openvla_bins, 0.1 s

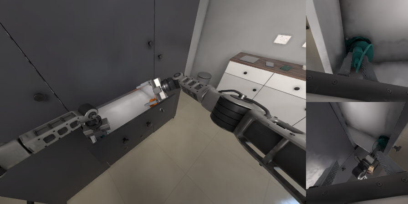R -55 -33 587, -89 35 30, 40 91 13, 94. L -278 199 599, 1 75 67, 90 -29 32, 24. Base. Head 6 42. Camera 624, 0 -74 -67

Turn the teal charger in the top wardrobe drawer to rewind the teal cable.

128 128 128 128 128 128 218 127 127 129 129 133 132 31 128 128 128 128 128
